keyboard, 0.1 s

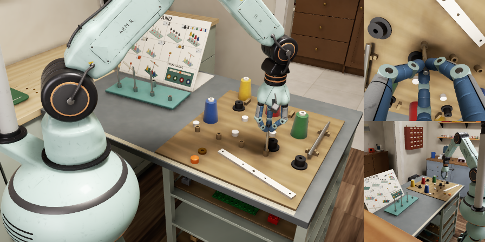R 251 591 905, 0 100 0, -77 0 64, 3, tips 0 -8 146, 9 5 147, -9 4 147. Base. Camera 707, -1 53 85, 100 2 0

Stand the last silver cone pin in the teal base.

> x3 index 1 1 0 middle -1 1 0
